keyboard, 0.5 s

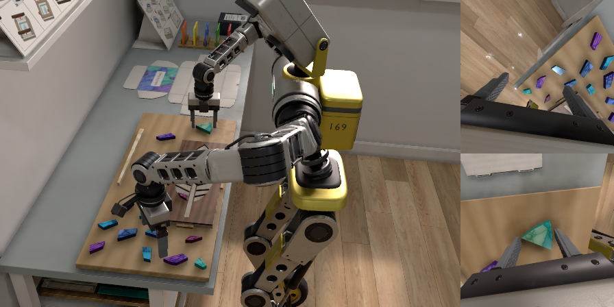R -60 1053 1576, 0 100 0, 100 0 3, 67. L -154 925 889, 0 100 -1, -45 1 89, 110. Base. Camera 1097, 2 60 80, 100 -3 0

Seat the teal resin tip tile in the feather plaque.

R> f4
